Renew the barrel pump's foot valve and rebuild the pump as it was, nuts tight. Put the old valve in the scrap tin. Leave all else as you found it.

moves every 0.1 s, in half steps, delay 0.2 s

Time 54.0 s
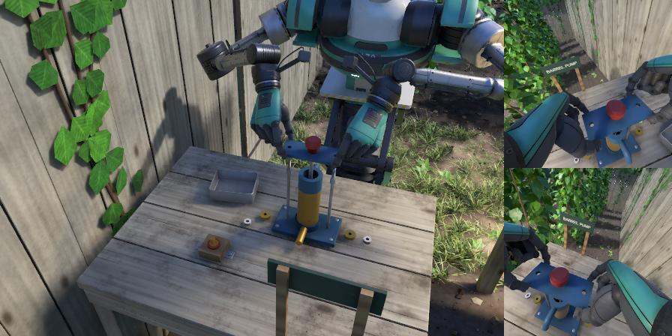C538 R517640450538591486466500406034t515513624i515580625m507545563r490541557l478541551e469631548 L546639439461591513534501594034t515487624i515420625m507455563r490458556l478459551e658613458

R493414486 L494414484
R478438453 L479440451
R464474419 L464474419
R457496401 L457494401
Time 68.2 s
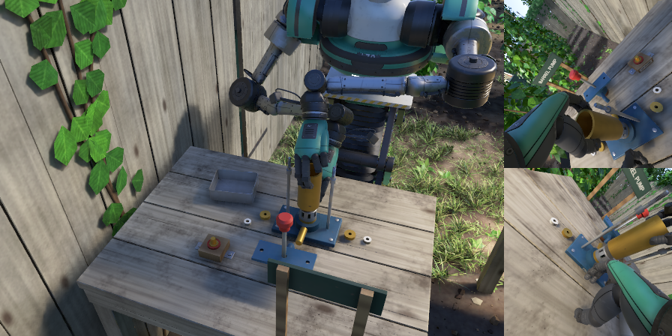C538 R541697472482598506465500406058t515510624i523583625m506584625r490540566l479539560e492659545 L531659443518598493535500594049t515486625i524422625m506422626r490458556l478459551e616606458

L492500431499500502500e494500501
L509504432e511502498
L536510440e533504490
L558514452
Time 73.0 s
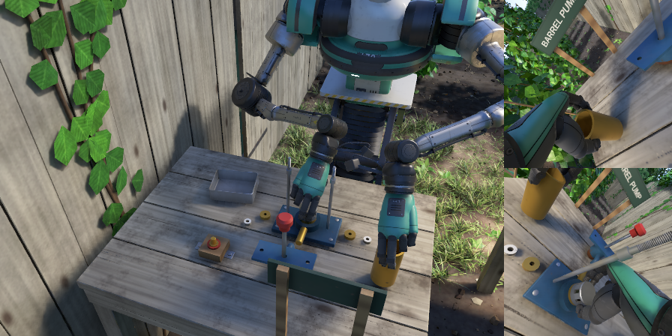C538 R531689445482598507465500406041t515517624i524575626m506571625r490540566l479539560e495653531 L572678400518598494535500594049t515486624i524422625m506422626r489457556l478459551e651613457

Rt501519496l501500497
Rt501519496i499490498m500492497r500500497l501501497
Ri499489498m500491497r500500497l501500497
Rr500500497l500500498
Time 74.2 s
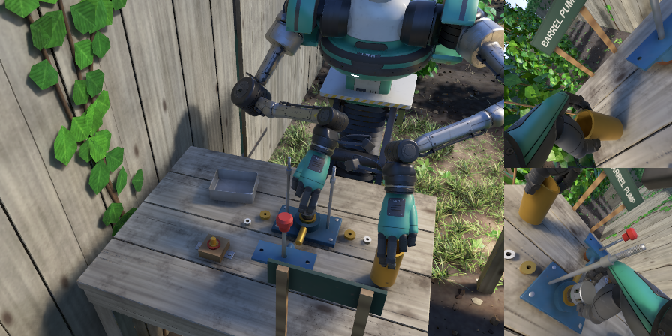C538 R531682445482598507465500406036t515520624i524573626m506571625r491541557l479541552e495652530 L572678400518598494535500594049t514486624i524422625m507422626r489457556l478459551e651613457

R525478571r500501499e489506521
R531496584e492516531 Lt503465491i498518497m499519493
R530524582e494522539
R525550568e496524543
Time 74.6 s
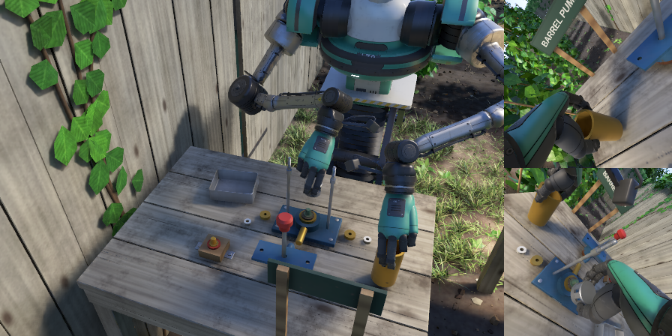C538 R536676459482598506465500406036t515520624i524573626m506571625r490542556l478541551e492652533 L572678400518598494535500594049t513486624i524422625m507422626r489457556l478459551e651613457

R515572543e498520539
R507582519501502498500e500518533
R503572507
R501554503
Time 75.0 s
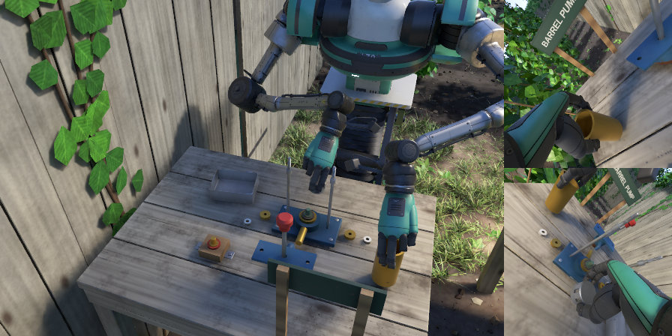C538 R540690468482598507465500406036t516520624i524573626m506571625r490542556l478541551e492657541 L572678400518598494535500594049t513486624i524422626m507422625r489457556l478459551e651613457

R501536503
R501522503t501515497i499491498m500493498r500501500 Lt504465491
R502508501t500505499i500497499m500498499r500501500
Rt500499500i500501500m500501500r500499500
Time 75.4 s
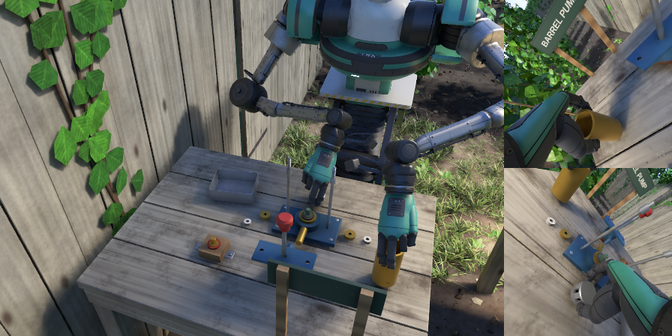C538 R540699468482598507464500407037t516520624i524573626m506571625r490542556l478541551e492659544 L572678400518598494535500594049t514486624i524422626m507422625r489457556l478459551e651613457

Rt500499500i500502500m500501500r500499500
Rt500499500i500502500m500502500
Rt500498500i500502500m500502500
Rt500495500i500505500m500507500r500500501l500499501
Rt500492500i499508500m500510500r500498503l501498503
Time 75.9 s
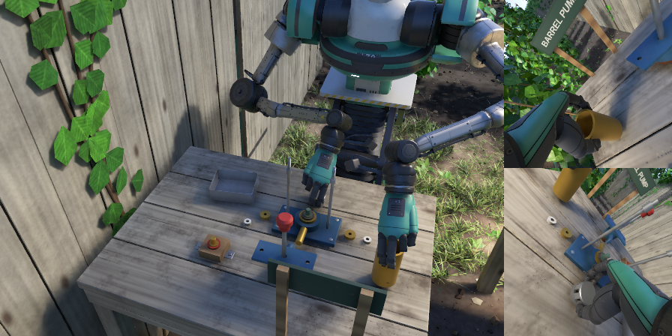C538 R540699468483598507464500407042t515518624i524576625m506573625r490542556l478541551e493659544 L572678400518598494535500594049t515486624i524422626m507423625r489457556l478459551e651613457

Rt500494500r500499506l500498505
Rr500499504
Ri500501500r500500503l500500502
Rr500500502l501500502
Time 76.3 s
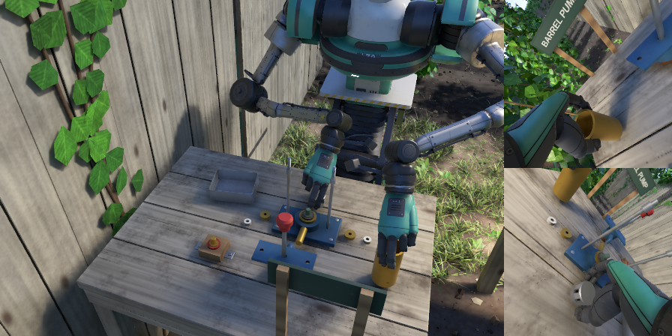C538 R540699468483598507464500407056t515511624i524583625m506582625r490540560l479539554e493659544 L572678400518598494535500594049t515486624i524422626m507423625r489457556l478459551e651613457

Rr500500502
Rr500500502
Rr500500502l500500502
Rr500500502
hold
R499496502
R499480502
R499460502t500503500i500497500m500497500
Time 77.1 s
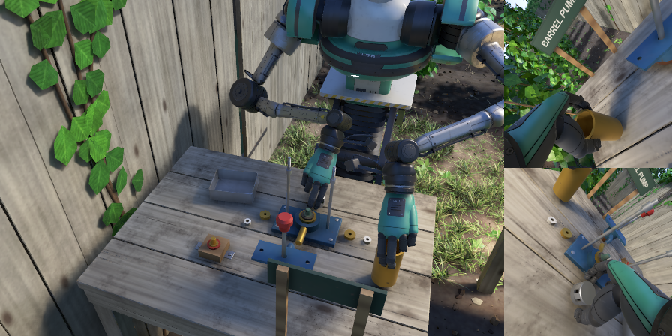C538 R540699468483598507464500407058t515510624i524584625m506583625r490540565l479539559e493659544 L572678400518598494535500594049t515486624i524422626m507423625r489457556l478459551e651613457

R500440500t500509500i500492500m500492500
R497428493t500512500i500488500m500488500
R488442464t500511500i500488500m500488500e498480463
R475466432t500501500i500499500m500499500
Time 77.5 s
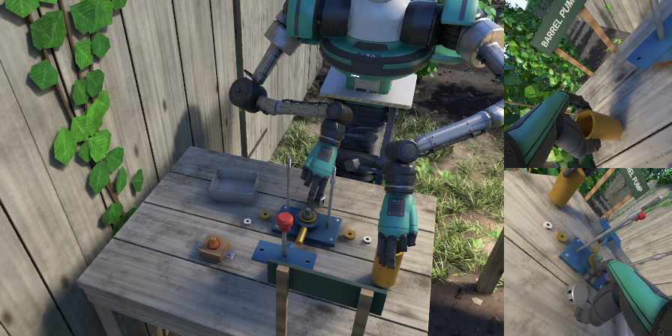C538 R540692468483598507464500407052t515513624i524580625m506580625r490540566l479539559e492658542 L572678400518598494535500594049t515486624i524422626m507423625r489457556l478459551e651613457

R467488412t500506499i500497499m500498499r500500499l500500499
R467502412t500502500i500497500m500498500r500500501l500500501
R475516432t500504500i500496500
R484526459t500502500i500499500m500499500r499500500l501500500
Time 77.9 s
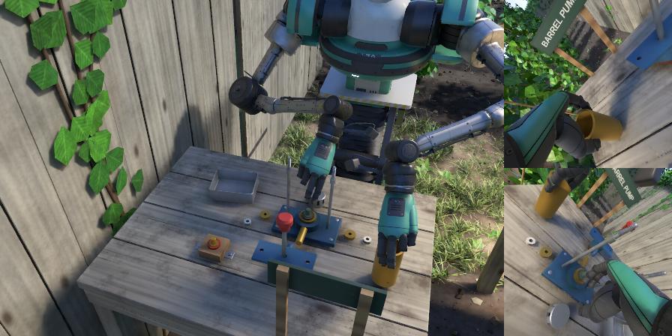C538 R535683456483598507464501407035t515521624i524572625m506572625r490540565l479539559e493654534 L572678400518598494535500594049t515486624i524422626m507423625r489457556l478459551e651613457

R492526483497498501500t500501500m500499500r499500500
R498520496t500503500i500498500m500498500r500500499
R499512502t499500500i500499500m500499500r501500500
hold
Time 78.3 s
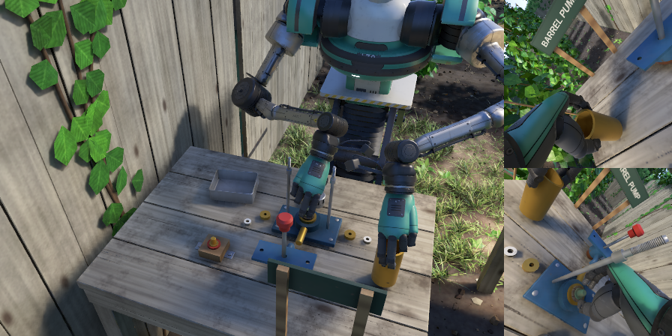C538 R531688445483598507465501406028t515525624i524569625m506569625r490540566l479539559e495653531 L572678400518598494535500594049t515486624i524422626m507423625r489457556l478459551e651613457

Rt500499500i500501500r500500501l500500501
Rt500502500i500498500m500498500
Rt500504500i500496500m500496500
Rt500504500m500496500
Rt500504500i500496500m500496500
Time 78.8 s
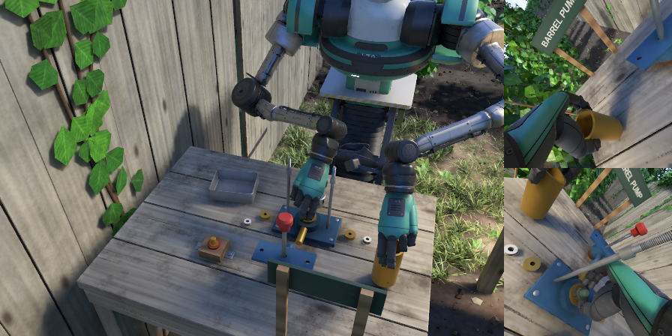C538 R531690445482598507465500406026t515526624i524568625m506568625r490540566l479539560e495654531 L572678400518598494535500594049t515486624i524422626m507423625r489457556l478459551e651613457

Rt500504500i500496500m500496500
Rt500504500i500496500m500496500
Rt500504500i500495500m500495500
Rt500504500i500495500m500496500
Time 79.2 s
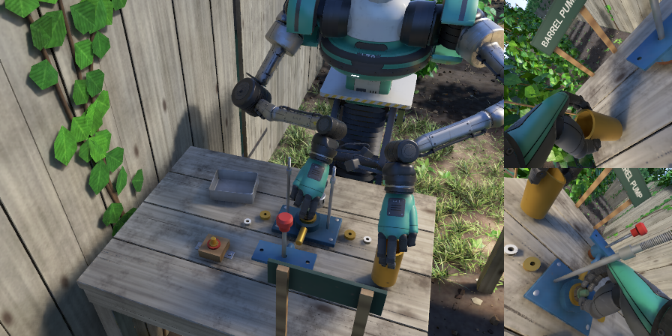C538 R531690445482598507465500406016t515531624i524562625m506562625r490540566l479539560e495654531 L572678400518598494535500594049t515486624i524422626m507423625r489457556l478459551e651613457

Rt500499500i500495500m500495500
Ri500499500m500495500
Ri500501500m500495500
Rm500495500
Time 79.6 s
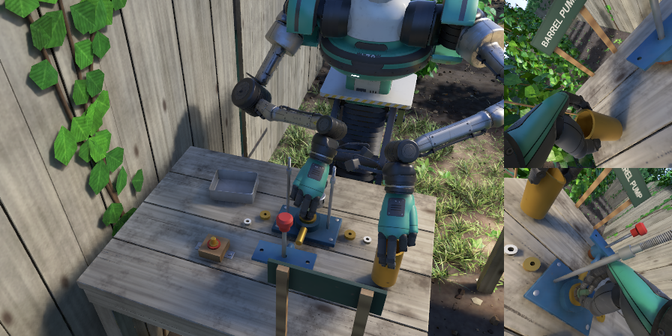C538 R531690445482598506465500406009t515533625i524557626m506556625r490540566l479539560e495654531 L572678400518598494535500594049t515486624i524422626m507423625r489457556l478459551e651613457

Rt500506499i499497499m500500499r500500499l500500499
Rt501510497i499494498m500499498r500500497l500500498
Rt500509498i499495499l501500497
R502498501t501508498m500497499r500500497
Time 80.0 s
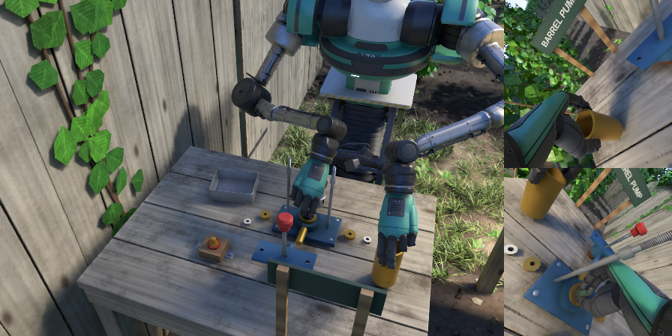C538 R531690445482598507465500406007t515533624i524557625m506554625r490540566l479539559e495654531 L572678400518598494535500594049t515486624i524422626m507423625r489457556l478459551e651613457

Rt501508498i499495499m500497499r500500497l501501497
Rr500500497
Rm500497498r500500497l500500498
R501496503i499495498r500500497l500500498
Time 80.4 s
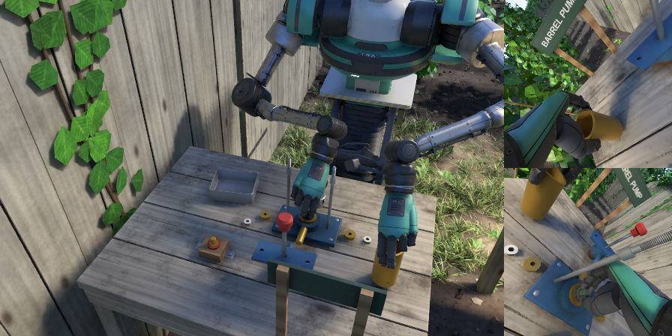C538 R531690445482598507465500406006t515534624i524557626m506554625r490540563l479539556e495654531 L572678400518598494535500594049t515486624i524422626m507423625r489457556l478459551e651613457

R501482503
R501464503r500501497l500501498
R504448512e490484489
R510444528
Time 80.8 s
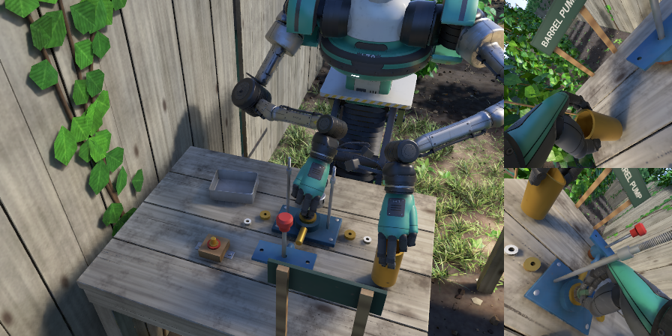C538 R531688445482598507465500406005t515534624i524556626m506553625r491540559l479540554e495653531 L572678400518598494535500594049t515486624i524422626m507423625r489457556l478459551e651613457

R519462555t501510497i499494498r499501499l500501499
R525486576t502511496i499493497m500496498
R516500589t502512496r499501499l500501499
R495502589r500501499
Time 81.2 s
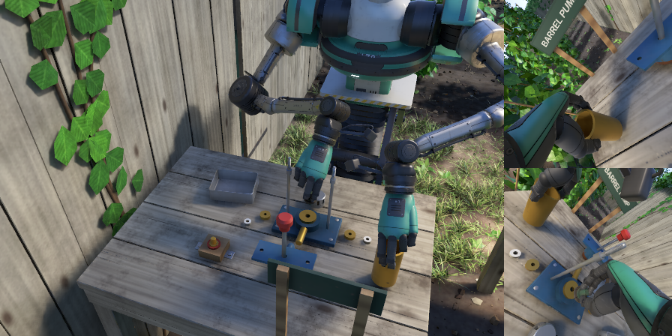C538 R533678451482598506465500406005t515534624i524556626m506553625r490541557l479541552e493652531 L572678400518598494535500594049t515486624i524422626m507423625r489457556l478459551e651613457

R455506573
R419508555m499496498r500501499e433472581
R399510542502498501500e427454586
R393506536502496501500e431442591 Lt501465490m500518494
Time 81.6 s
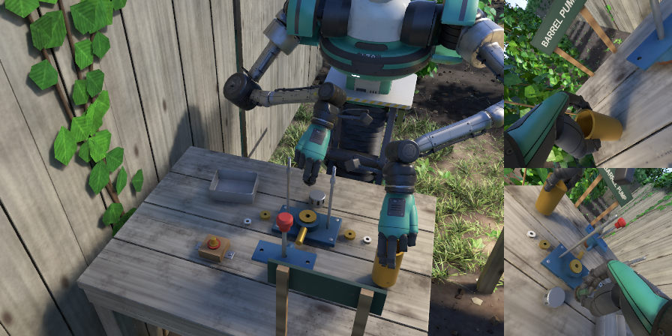C538 R532679468482598506465499406005t515535624i524556625m507553624r490542556l478542551e486653543 L572678400517598494535500594049t515486624i524422626m507423625r489457556l478459551e651613457

R392504530503494499500
R394502527501492498500
R393502526500490500500
R395500525500488500500
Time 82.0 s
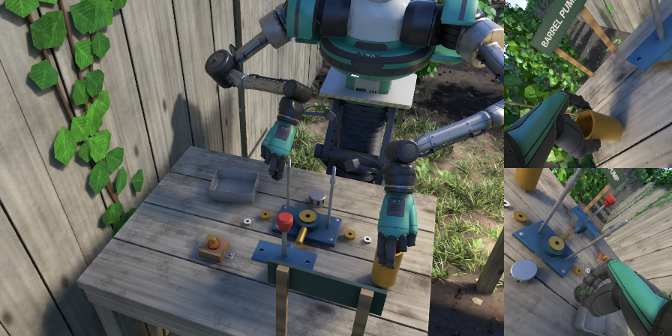C538 R509680476482598506468500405004t515535624i525556625m506553624r490543556l478542551e472641562 L572678400518598494535500594049t515486624i524422626m507423625r489457556l478459551e651613457

R410500521500490500500i498492497m500497499
R428500515500494500500
R452500512497496501500
R472498506497498501500
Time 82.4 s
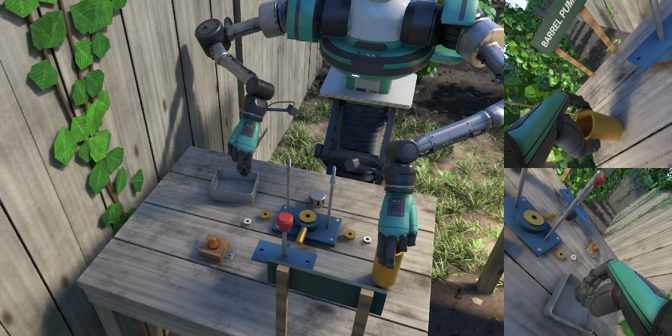C538 R486681482481598505476501403004t515535624i525556625m506553624r490543556l478542551e464620580 L572678400518598494535500594049t514487624i524422626m507423625r489457556l478459551e651613457

R488500504
Lt503464491i497518496
hold
R502498501
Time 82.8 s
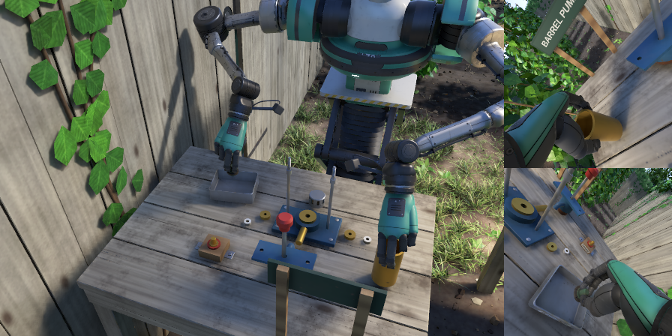C538 R480681482481598504478500403004t515535624i525556625m506553625r490543556l478542551e463616582 L572678400518598494535500594049t514487624i524422626m507423625r489457556l478459551e651613457

hold
hold
R504518500500498500500
R509538501
R506550502
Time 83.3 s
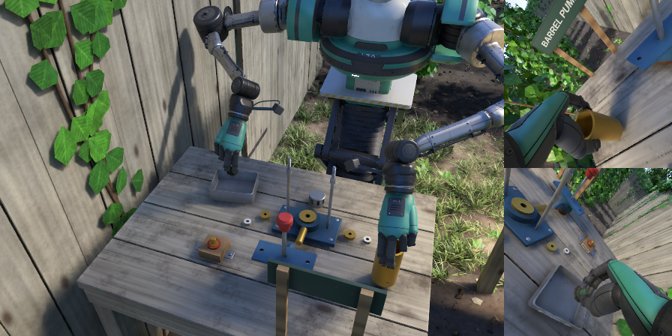C538 R480681482481598504478500403004t515535624i525556625m506553625r490543556l478542551e464617582 L572678400518598494535500594049t515487624i524422626m507423625r489457556l478459551e651613457

R502552501t502510497i497491497
R501542503
R501526503t502508498i498493498m500498499
R501510503t501503499i500498499m500499500
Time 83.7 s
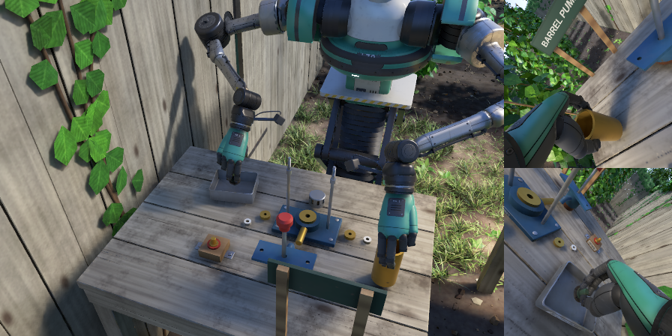C538 R481691482481598504478500402004t515535624i524556625m506553624r490543556l478542551e465622581 L572678400518598494535500594049t515487624i524422626m507423625r489457556l478459551e651613457

Rt500499500i501500500m500501500
Ri501501500m500502500
Rt500499500i500502500m500503500
Rt500498500i500503500m500503500
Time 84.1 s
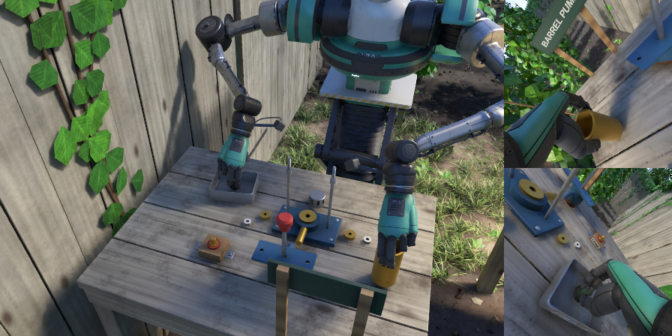C538 R481695482481598504478500402006t515534624i524557626m506553625r490543556l478542551e465624581 L572678400518598494535500594049t515487624i524422626m507423625r489457556l478459551e651613457

Rt500494500i500507499m500507500r500499501l500499501
Rt500490500i500510499m500513500r500499502l500500503
Rt500493500i499508500r500498506l500499503
Rr500499504l501497504
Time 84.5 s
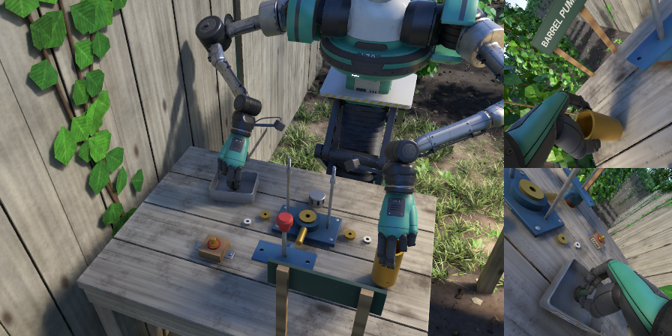C538 R481695482481598504478500402013t515531624i525561625m506557625r490543556l478541551e465624581 L572678400518598494535500594049t515487624i524422626m507423625r489457556l478459551e651613457

Rl501498505
Rr500500502l500500503
Rm500501501l500501503
Rr500500502l500500502
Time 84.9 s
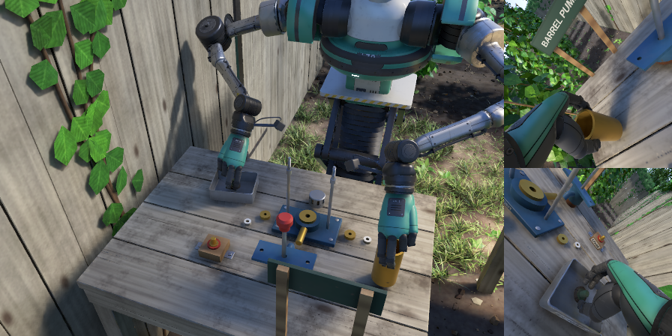C538 R481695482481598504478500402029t515524624i524569625m506569625r490541561l479539556e465624581 L572678400518598494535500594049t515487624i524422626m507423625r489457556l478459551e651613457

Rr500500502
Rr500500502
Rr500500502
R500496500t500501501i500499500m500499500r500500502l501500500
R500480500t500504500i500498500m500497499
R500462500t500501500i500499500m500499500 Lt504464490m499518494
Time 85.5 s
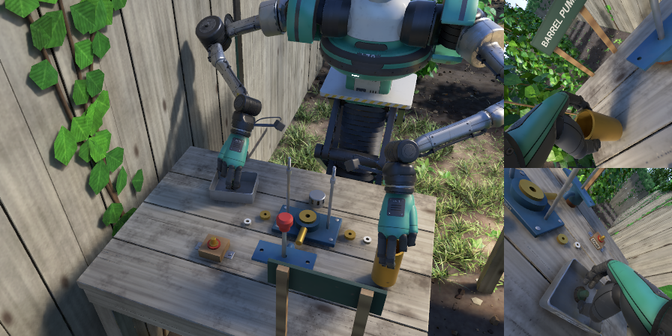C538 R481695482481598504478500402030t515524624i524569625m506570626r490541565l478539559e465624581 L572678400518598494535500594049t515487624i524422626m507423625r489457556l478459551e651613457

R498438496
R496426483500502500500
R491444451500504500500
R485472421500506500500e509560434
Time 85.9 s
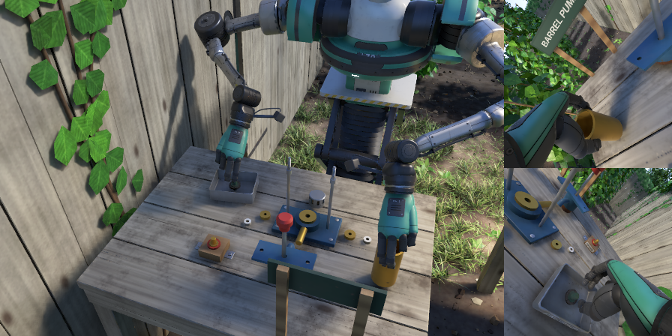C538 R481685481481598504478500402027t515526624i524568625m506568626r490541566l479539559e464620581 L572678400518598494535500594049t516487624i524422626m507423625r489457556l478459551e651613457

R483492405501506498500e517568415
R483498401500506500500e523560410
R482500403499506502500
R482500403499506502500
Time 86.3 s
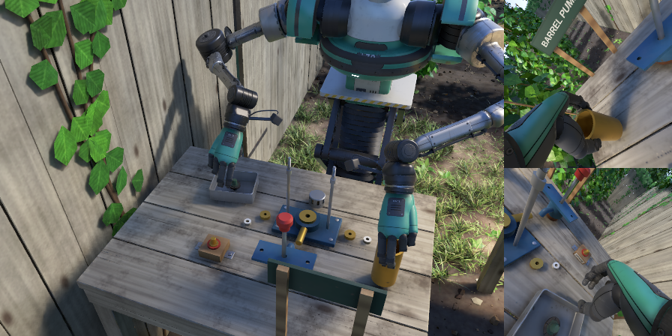C538 R478679464482598505474501403028t515525624i524568625m506568626r490541566l479539559e466630569 L572678400518598494535500594049t516487624i524422626m507423625r489457556l478459551e651613457

R482500403499508502500 Lt501464490
R480502402499508502500
R479502403499506502500
R482504410499506502500
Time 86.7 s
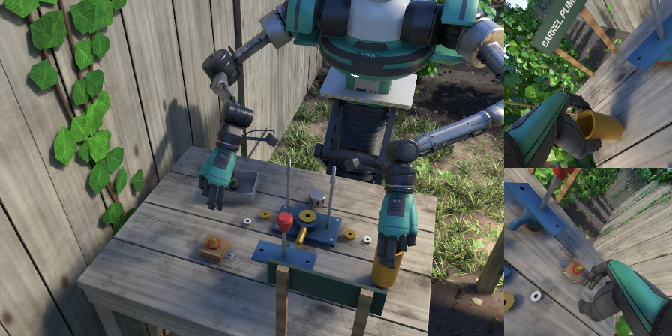C538 R474679443483598507469501405028t515525624i524568625m506568626r490541566l479539559e472638549 L572678400518598493535500594049t516487624i524422626m507423625r489457556l478459551e651613457

R487518435496506502500
R490530460
R494530484
R497520498
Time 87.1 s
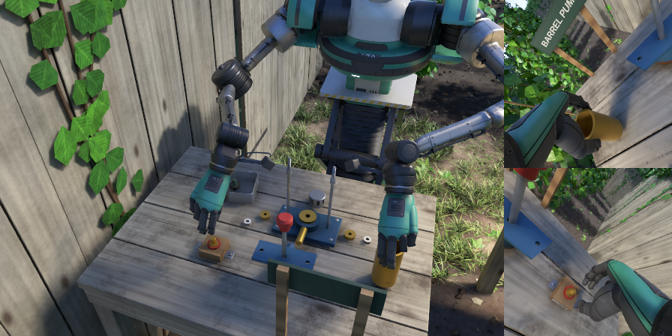C538 R470683426483598508465501406028t515525624i524568625m506568626r490541566l479539559e481639531 L572678400518598494535500594049t516487624i524422626m507423625r489457556l478459551e651613457

R499512502
hold
hold
hold
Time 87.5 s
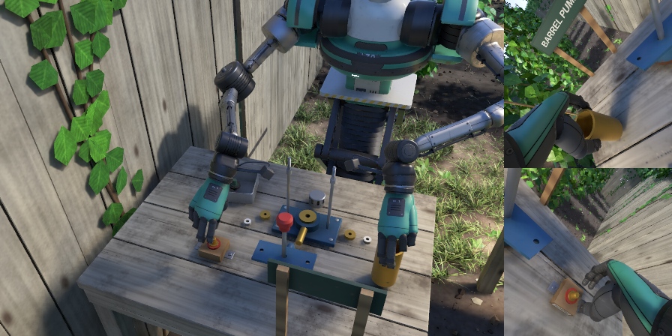C538 R470686425482598507465500406028t515525624i524568625m506568626r490541566l479539559e483640529 L572678400518598494535500594049t516487624i524422626m507423625r489457556l478459551e651613457

hold
R502510504 Lt500464491i499518497
R503522507
R504528505
R502526504
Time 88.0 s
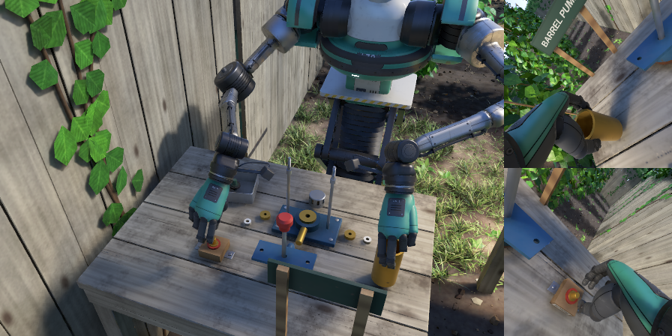C538 R470687425482598507465500406028t515525624i524568625m506568626r490541566l479539559e483640530 L572678400518598494535500594049t515487624i524422626m507423625r489457556l478459551e651613457

R501520503
R499512502
Lt504464490
R501500503
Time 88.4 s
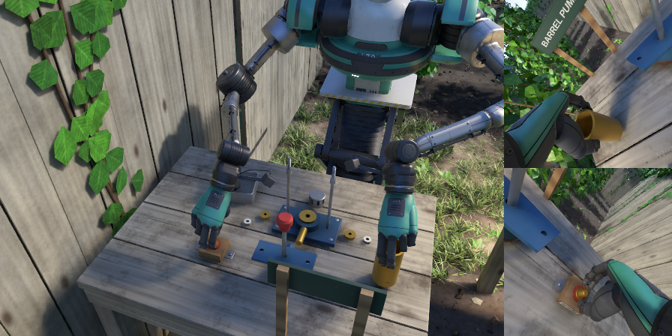C538 R470693425482598507465500406028t515525624i524568625m506568626r490541566l479539559e484642530 L572678400518598494535500594049t513487624i525423626m507423625r489457556l478459551e651613457

Rt500502500i500497500m500497500
Rt500504500i500495500m500494500
Rt500504500i500495500
Rt500504500i500495500m500494500
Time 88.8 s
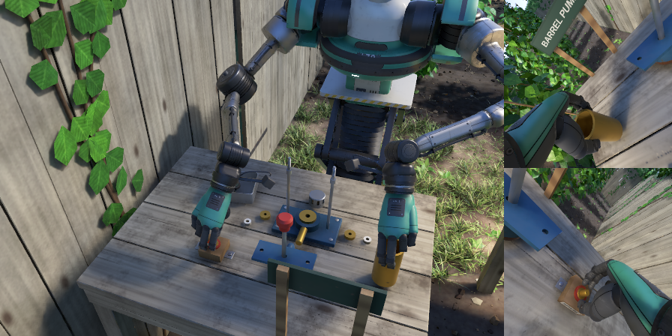C538 R470694425482598507465500406027t515526624i524567625m506568626r490541566l479539559e485642530 L572678400518598494535500594049t514487624i525423626m507423625r489457556l478459551e651613457

Rt500504500i500495500m500494500
Rt500504500i500494500m500494500
Rt500504500i500494500m500494500
Rt500504500i500499499m500494499
